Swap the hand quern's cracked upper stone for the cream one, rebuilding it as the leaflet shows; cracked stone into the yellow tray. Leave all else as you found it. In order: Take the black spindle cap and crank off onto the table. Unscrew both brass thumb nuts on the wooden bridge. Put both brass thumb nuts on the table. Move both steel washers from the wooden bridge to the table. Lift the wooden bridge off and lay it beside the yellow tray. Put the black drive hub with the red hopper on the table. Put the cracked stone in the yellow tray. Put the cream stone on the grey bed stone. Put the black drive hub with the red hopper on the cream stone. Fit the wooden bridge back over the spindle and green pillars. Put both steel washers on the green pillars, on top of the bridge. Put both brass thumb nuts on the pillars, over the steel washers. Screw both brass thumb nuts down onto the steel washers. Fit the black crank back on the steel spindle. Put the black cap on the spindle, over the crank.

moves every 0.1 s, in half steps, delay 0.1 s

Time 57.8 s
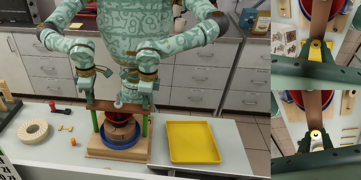C538 R457635409500600500522500402028e408589463 L511636403500600500500500600027e573567437

R500500500500386500500 L498498500500386502500
R500500502502388500500e511522507 L498498500500386502500
R498498502500388500500 L498498500500388500500
R498498502500386500500 L498498500500388500500
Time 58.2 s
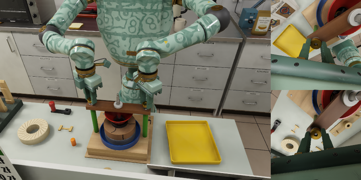C538 R458635409500600500587500450028e410593464 L511636403500600500426500567027e572562437

R500496502500386500500 L498496500500386502500
R500496502500386502500 L498494500500386502500
R500496502502386500500e515518504 L498494500500386500500e490466499
R498496502502386500500 L500494500500386500500
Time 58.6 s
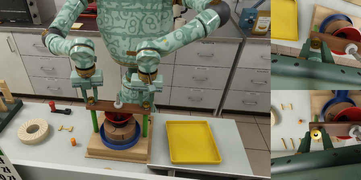C538 R458634409500600500598500521028e411594464 L511636403500600500400500501027e571558437

R498498500500386500500 L500494500500386500500
R500496502500386500500 L498494500498386502500
R500496502500394500500e517516504 L498496500498396500500
R498496502500434500500 L498496500500434500500
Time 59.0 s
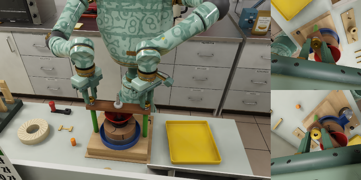C538 R458634409500600500541500591028e415599465 L511635403500600500440500420027e567550437

R498500502500476502500 L500498500500474500500
R498500502500496502500
hold
hold
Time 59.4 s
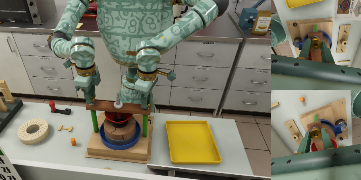C538 R458634409500600500521500598028e416600466 L511635402500600500458500409027e567549437

R500476502 L500478502
R501456506500506500500 L499460506500504500500
R505460524500530500500 L499464528498516500500
R509484543500560500500 L501486554500530500500
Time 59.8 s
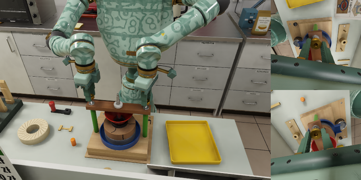C538 R458628410500600500525500597028e412595464 L511630403500600500456500410027e569546437

R513510557500580498500 L501518572500540500500
R513532561500590498500 L499548579500548500500
R513546559500594500500e475518523 L497568575500552500500
R515550555502594500500 L496574565502554500500
